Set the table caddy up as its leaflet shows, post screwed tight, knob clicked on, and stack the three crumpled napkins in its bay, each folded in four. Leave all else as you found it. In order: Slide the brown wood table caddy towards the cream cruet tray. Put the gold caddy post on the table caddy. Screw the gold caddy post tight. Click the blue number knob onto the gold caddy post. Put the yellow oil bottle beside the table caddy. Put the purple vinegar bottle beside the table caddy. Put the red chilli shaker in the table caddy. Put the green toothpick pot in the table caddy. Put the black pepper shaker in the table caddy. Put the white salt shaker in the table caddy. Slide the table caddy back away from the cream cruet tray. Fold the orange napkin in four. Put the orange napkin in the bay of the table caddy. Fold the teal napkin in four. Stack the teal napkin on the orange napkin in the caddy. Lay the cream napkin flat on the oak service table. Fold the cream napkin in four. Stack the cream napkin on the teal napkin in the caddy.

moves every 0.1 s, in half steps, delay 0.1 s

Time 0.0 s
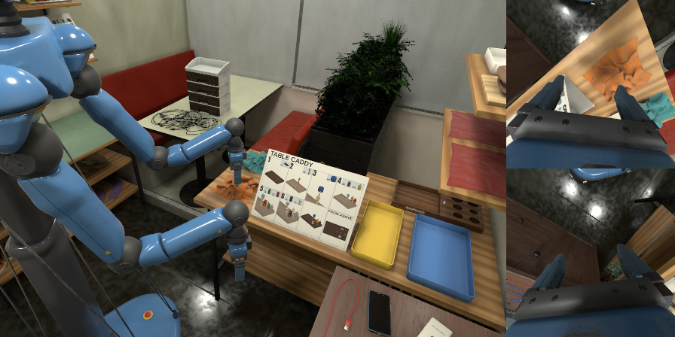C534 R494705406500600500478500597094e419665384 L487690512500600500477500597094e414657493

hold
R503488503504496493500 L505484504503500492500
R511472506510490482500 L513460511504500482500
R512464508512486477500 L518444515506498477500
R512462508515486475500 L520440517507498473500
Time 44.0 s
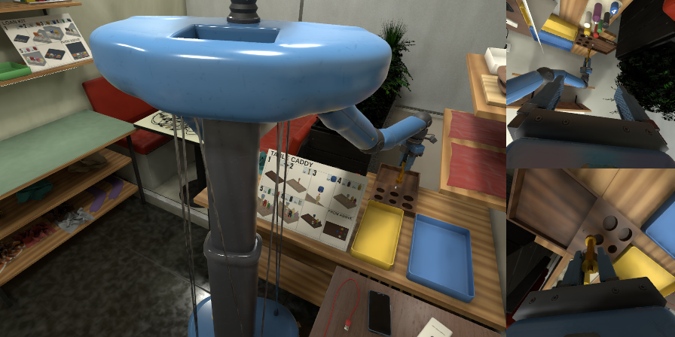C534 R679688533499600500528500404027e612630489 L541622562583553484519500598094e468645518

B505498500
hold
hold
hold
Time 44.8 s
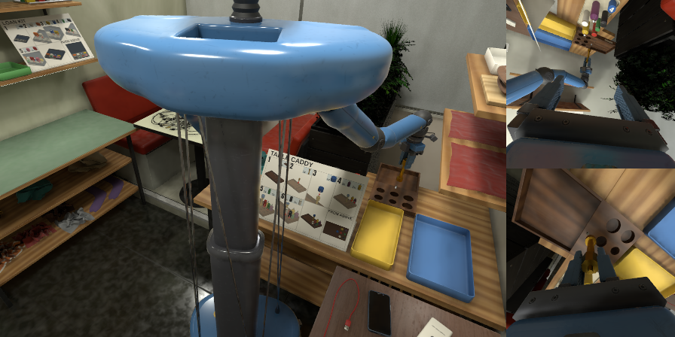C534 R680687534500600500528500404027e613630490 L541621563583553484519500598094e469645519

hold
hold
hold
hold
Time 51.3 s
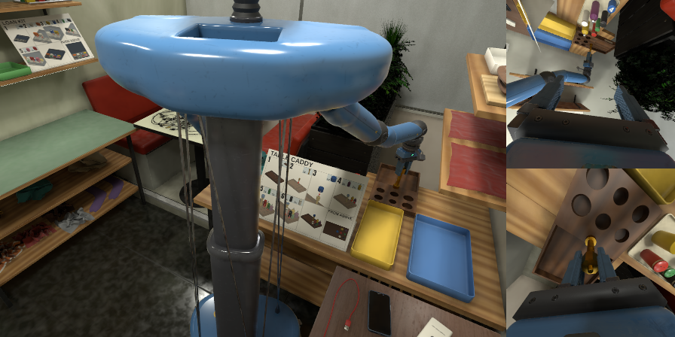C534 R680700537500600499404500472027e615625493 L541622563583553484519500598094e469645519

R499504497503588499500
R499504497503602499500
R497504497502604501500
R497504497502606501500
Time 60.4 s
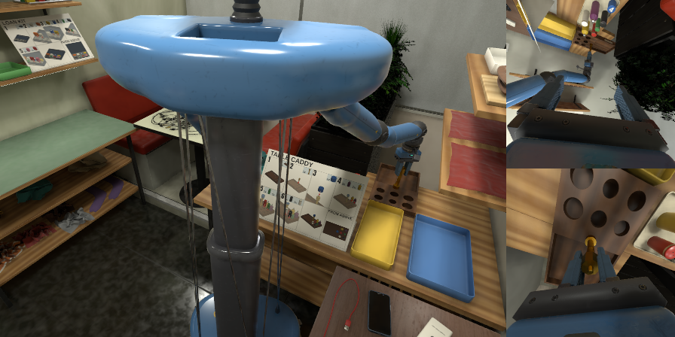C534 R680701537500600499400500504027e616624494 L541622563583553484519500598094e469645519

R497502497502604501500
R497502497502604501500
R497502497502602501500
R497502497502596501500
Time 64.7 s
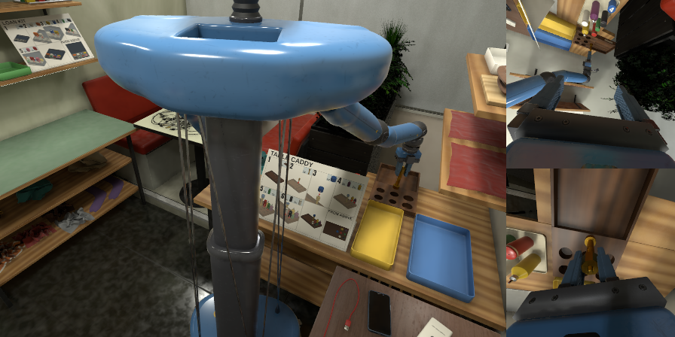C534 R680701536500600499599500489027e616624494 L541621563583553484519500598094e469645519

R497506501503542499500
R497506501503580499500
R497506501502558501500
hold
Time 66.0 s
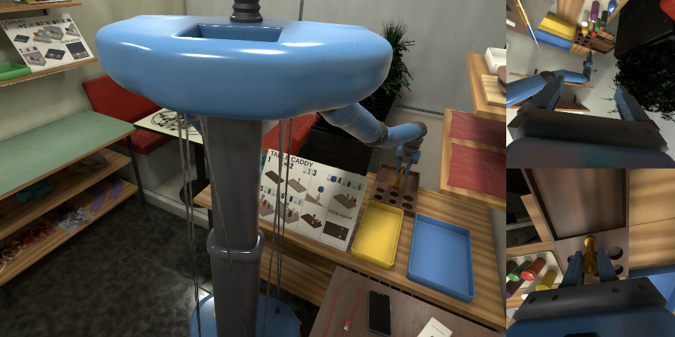C534 R680701536500600500588500452027e615625493 L541622563583553484519500598094e469645519

R500498500500500500500
hold
hold
hold
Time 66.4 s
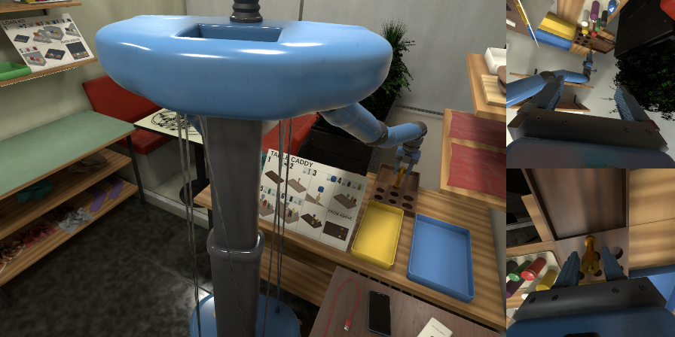C534 R680701536500600500588500452042e615625493 L541621563583553484519500598094e469645519

R500500500500456500500
R500500500500412500500
R500500500500398500500
R498500499500398500500
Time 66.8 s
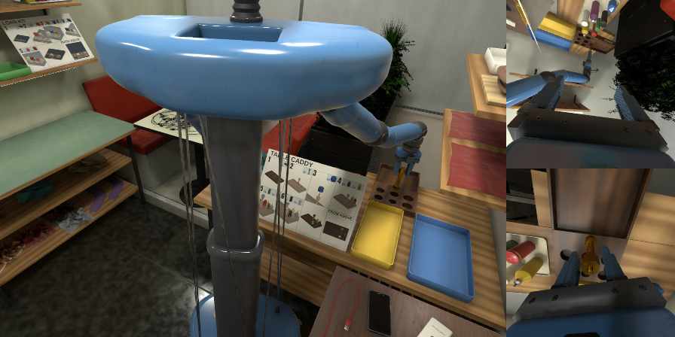C534 R681701536500600500600500502042e616625493 L541622563583553484519500598094e469645519

R498498499500398500500
R500500500500398500500
R500500500500398500500
R501498498500398500500
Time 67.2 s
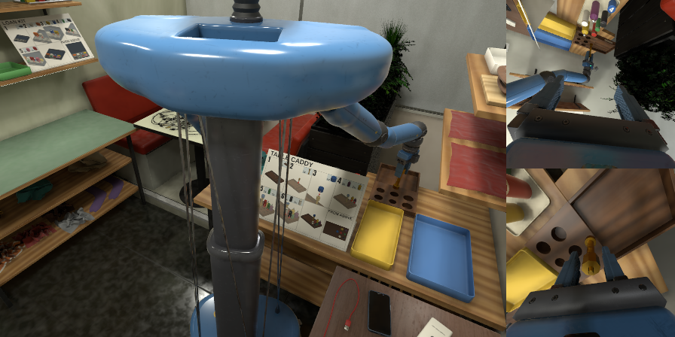C534 R680701537500600500570500572042e615625493 L541622563583553484519500598094e469645519

R501498498500398500500
R500500500500396500500
R498500499500396500500
R498498499500398500500
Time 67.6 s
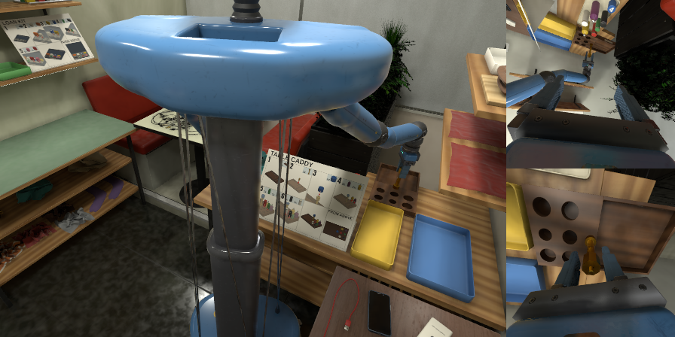C534 R680701536500600500508500600042e615625493 L541622563583553484519500598094e469645519

R500500500500398500500
R500500500500398500500
R500498500500398500500
R500498500498398499500
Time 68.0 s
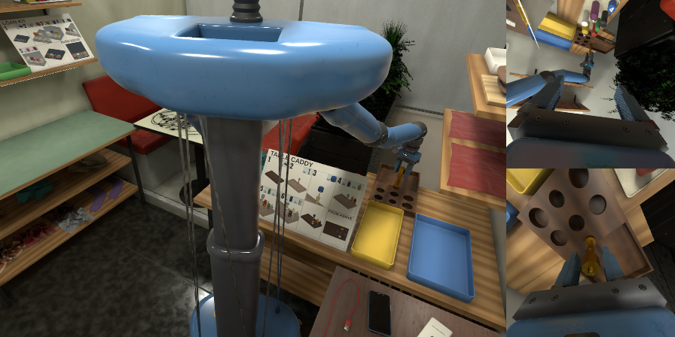C534 R680701536500600500435500576042e615625493 L541622563583553484519500598094e469645519

R501500498498396499500
R498500499500396500500
R500498500500398500500
R500500500500398500500
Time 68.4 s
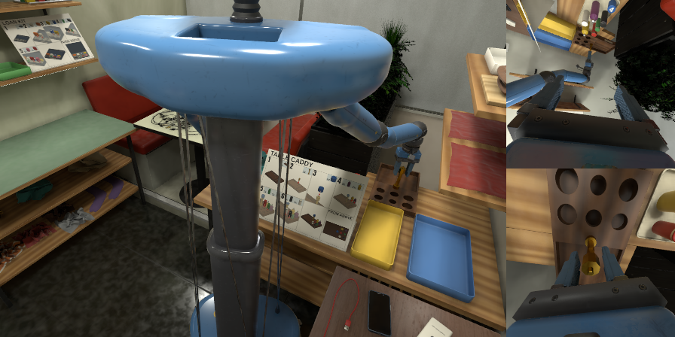C534 R680701536500600500400500498042e615625493 L541622563583553484519500598094e469645519

R500500500500398500500
R498500499500398500500
R500498500500398500500
R500498500500398500500
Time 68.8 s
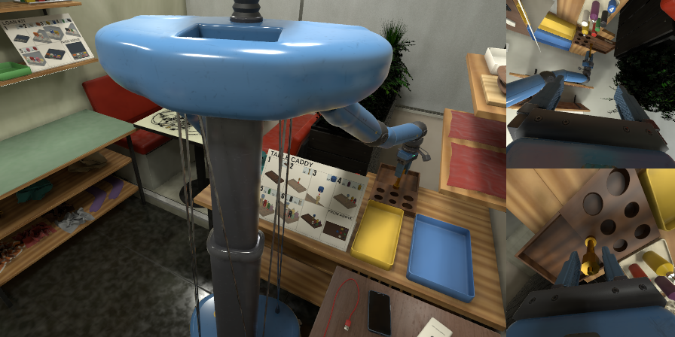C534 R680701536500600500424500435042e615625493 L541622563583553484519500598094e469645519

R501498498500398500500
R499500497500396500500
R500500500500396500500
R500500500500404500500
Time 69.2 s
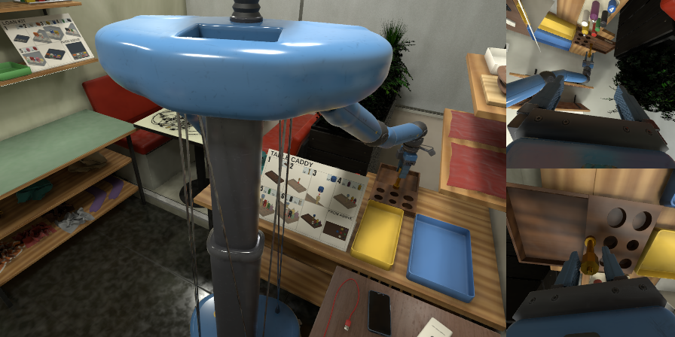C534 R680701536500600500502500400042e616625493 L541622563583553484519500598094e469645519

R500498500500442500500
R498500499500480500500
hold
hold
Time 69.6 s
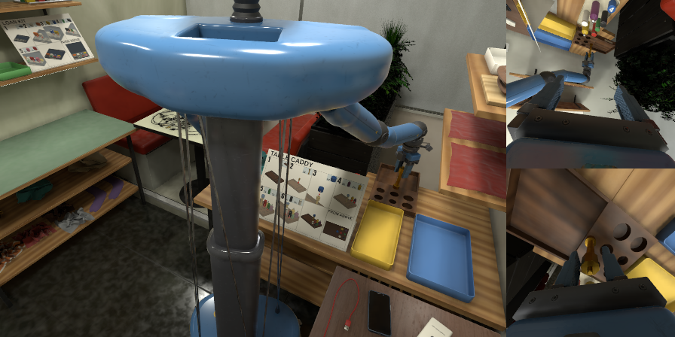C534 R680701536500600500528500404042e616625493 L541622563583553484519500598094e469645519

R500498500500500500460
R500498500500500500460
R500500500500500500460
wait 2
R501498498500502500469
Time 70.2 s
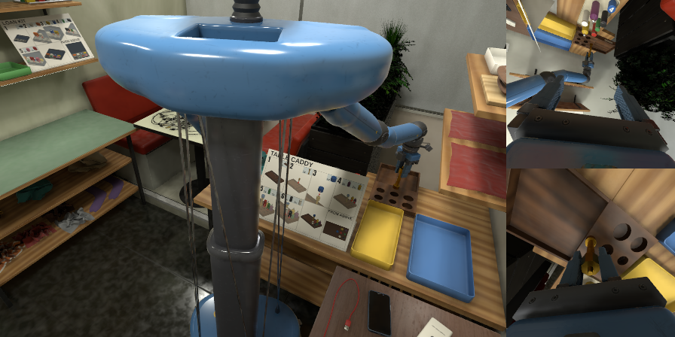C534 R680701537500600500528500404028e616625493 L541622563583553484519500598094e469645519

hold
hold
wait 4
R500504500
R499508497
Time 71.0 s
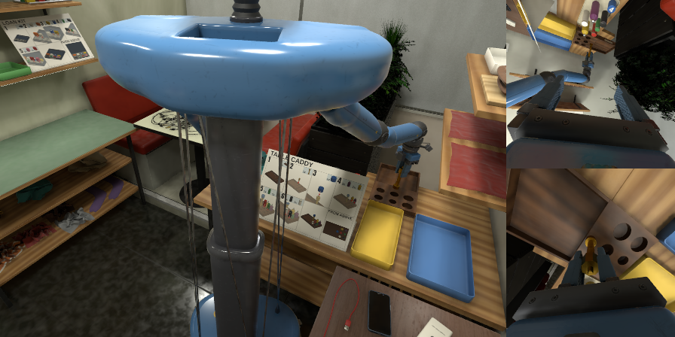C534 R680701537500600500528500404027e616625493 L541622563583553484519500598094e469645519

hold
hold
R501508498500542500500
R501508498500580500500
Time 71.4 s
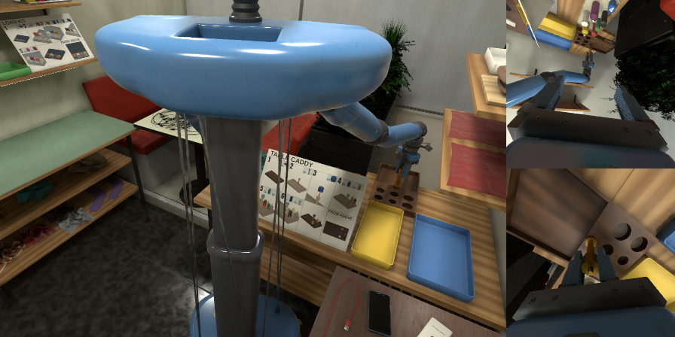C534 R680701537500600500527500404027e616624493 L541622563583553484519500598094e469645519

R501508498500558500500
R501508498500520500500
hold
hold
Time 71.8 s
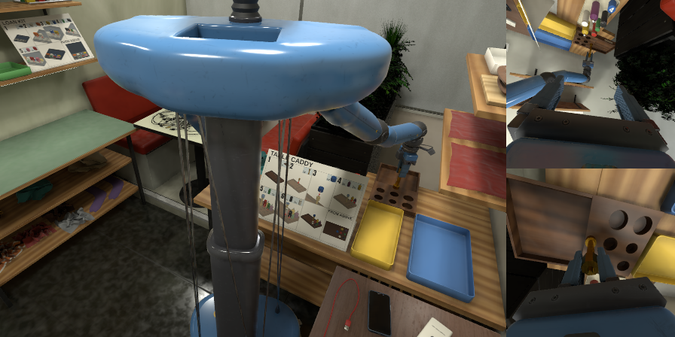C534 R680701537500600500489500401027e616624494 L541622563583553484519500598094e469645519

R499508497500544500500
R501508498500582500500
R501508498500560500500
hold
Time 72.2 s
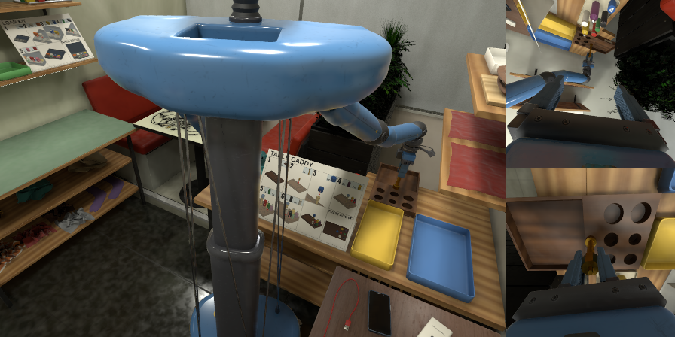C534 R680701537500600500460500408027e616624494 L541622563583553484519500598094e469645519

hold
hold
R499508497502544501500
R499508497502580501500
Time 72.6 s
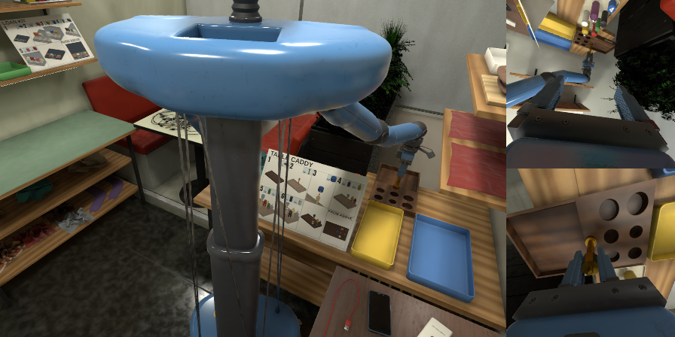C534 R680701537500600499452500412027e616624494 L541621563583553484519500598094e469645519

R501508498502558501500
R501508498502522501500
hold
hold
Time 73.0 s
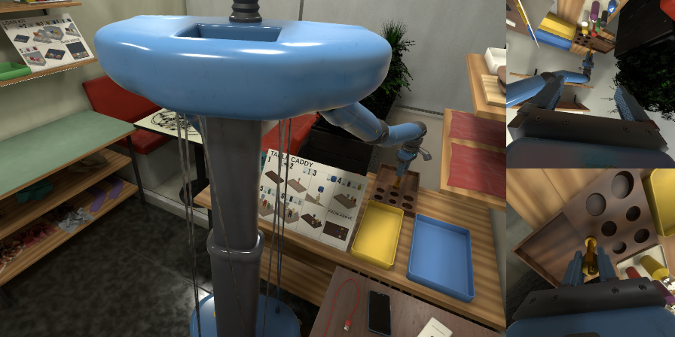C534 R680701537500600499422500437027e616624494 L541621563583553484519500598094e469645519

R499508497502544501500
R499508497502580501500
R501508498502558501500
R499508497502522501500
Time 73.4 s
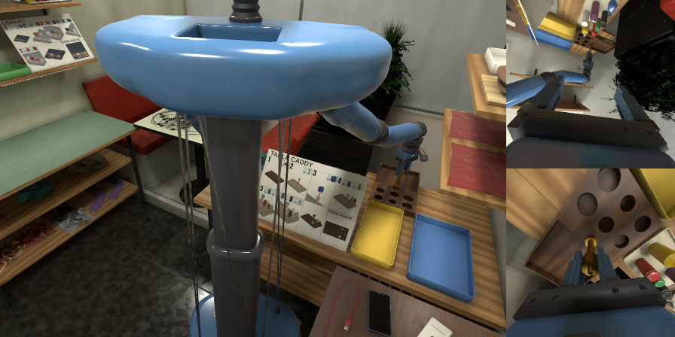C534 R680701537500600499407500463027e616624494 L541622563583553484519500598094e469645519

hold
hold
R499508497502544501500
R499508497502580501500
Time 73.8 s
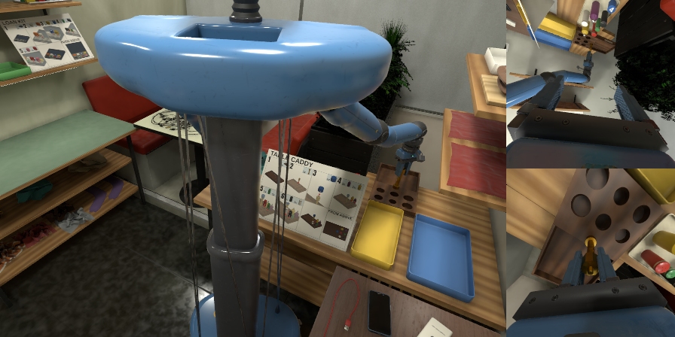C534 R680701537500600499404500472027e616624494 L541622563583553484519500598094e469645519

R501508498502558501500
hold
R499508497502504501500
hold
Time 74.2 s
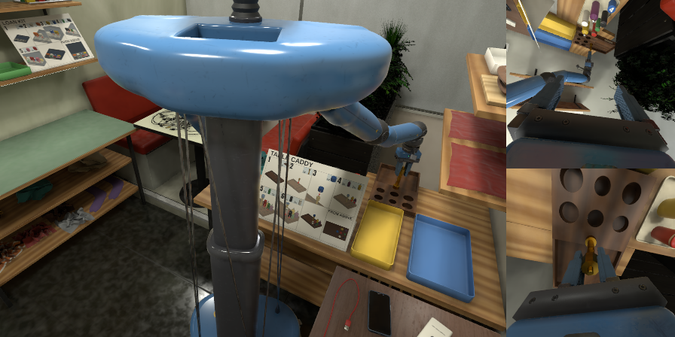C534 R680701537500600499401500510027e616624494 L541621563583553484519500598094e469645519

hold
R499508497500544500500
R499508497500580500500
R499508497502558501500
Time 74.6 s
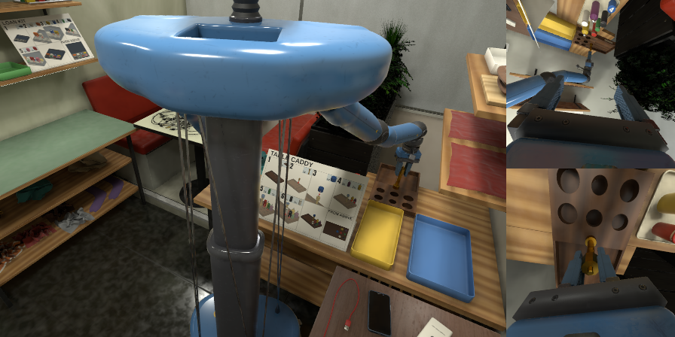C534 R680701537500600499405500532027e616624494 L541621563583553484519500598094e469645519

R499508497502522501500
hold
hold
R499508497502544501500
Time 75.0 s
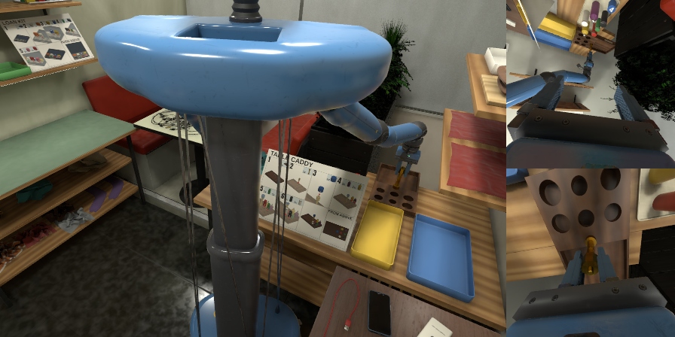C534 R680701537500600500412500548027e616624494 L541622563583553484519500598094e469645519

R499508497502580501500
R499508497502558501500
hold
R499508497502504501500
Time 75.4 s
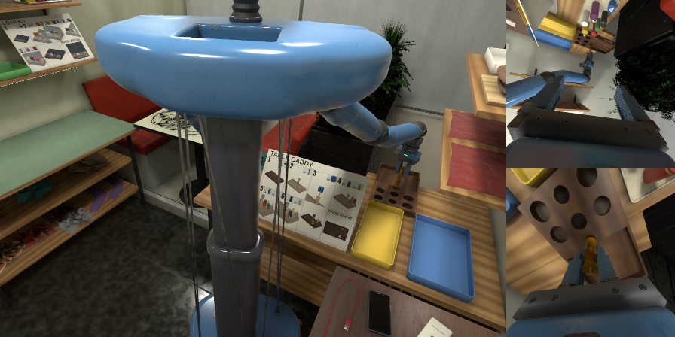C534 R681701537500600500436501577027e616624494 L541622563583553484519500598094e469645519

hold
R499508497502508501500
R499508497502544501500
R499508497502576501500
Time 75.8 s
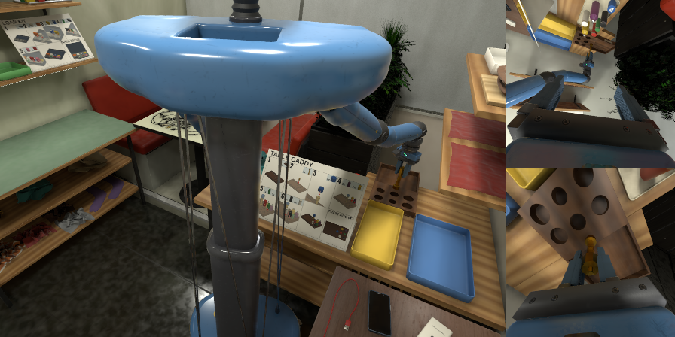C534 R681701537500600500439501579027e616624494 L541622563583553484519500598094e469645519

R498508499502556501500
R498508499502520501500
R499508497502504501500
hold
